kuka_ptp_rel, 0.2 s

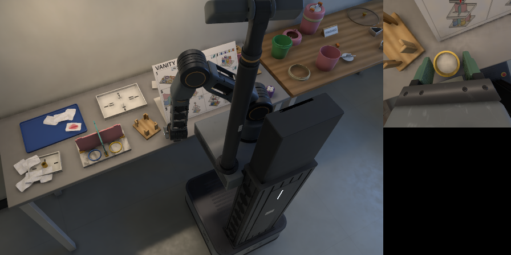R joints -74 44 133 -90 37 -6, 254 265 38, 60 -12 -79, -19 -98 1, 62. Torso joints 535. Base. Camera -535 555 1219, 53 -26 -81, -42 -91 1

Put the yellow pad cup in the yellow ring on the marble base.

GRIP(39.8)
